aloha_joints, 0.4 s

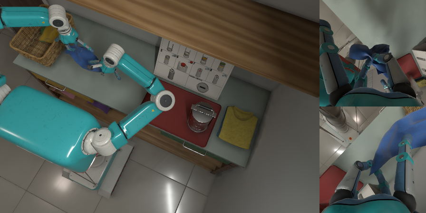R joints 80 49 -34 115 107 -97 86, 368 -99 285, -2 42 -91, 100 2 -1, 0, tips 0 -5 123, 81 0 120, 0 3 123, -81 0 120. L joints 148 41 -118 91 -31 77 59, 408 78 328, 0 0 -100, 100 9 -1, 0, tips 0 6 122, 96 0 108, 0 -8 122, -96 0 109. Torso joints 380. Base. Camera -44 -583 1330, 31 14 -94, 40 -92 0
[2.576, 0.719, -2.068, 1.583, -0.546, 1.337, 1.026, 0.00, 0.000, 0.006, 0.122, 0.096, 0.000, 0.108, 0.000, -0.008, 0.122, -0.096, 0.000, 0.109, 1.399, 0.850, -0.591, 2.011, 1.875, -1.695, 1.495, 0.00, 0.000, -0.005, 0.123, 0.081, 0.000, 0.120, 0.000, 0.003, 0.123, -0.081, 0.000, 0.120, 0.380, 0.000, 0.000, 0.000]

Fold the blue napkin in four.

[2.565, 0.753, -2.069, 1.638, -0.556, 1.272, 1.032, 0.00, 0.000, 0.002, 0.120, 0.096, 0.000, 0.109, 0.000, -0.002, 0.120, -0.097, 0.000, 0.109, 1.583, 0.872, -0.698, 1.934, 1.953, -1.772, 1.529, 0.00, 0.000, 0.022, 0.102, 0.085, 0.000, 0.117, 0.000, -0.032, 0.088, -0.085, 0.000, 0.117, 0.378, 0.000, 0.000, 0.000]
